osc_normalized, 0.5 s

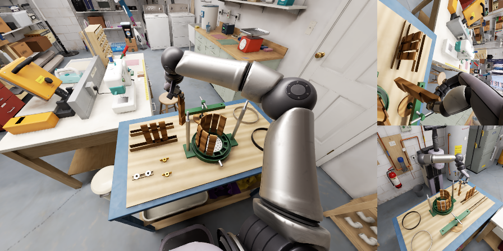R 590 -111 1178, 11 -51 -85, 78 58 -25, 5, tips 14 20 106, 18 38 99, 5 38 97, -8 34 56. Base. Head -16 47. Camera 128 -23 1499, 65 -18 -73, -27 -96 0

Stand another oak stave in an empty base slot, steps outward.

[-0.387, -0.489, 0.204, 0.101, 0.098, 0.529, 1.00, -0.003, -0.019, -0.006, 0.000, 0.000, 0.000, 0.002, -0.020, -0.018, 0.000, 0.000, 0.000, 0.000, 0.000, 0.000, 0.000, 0.000]
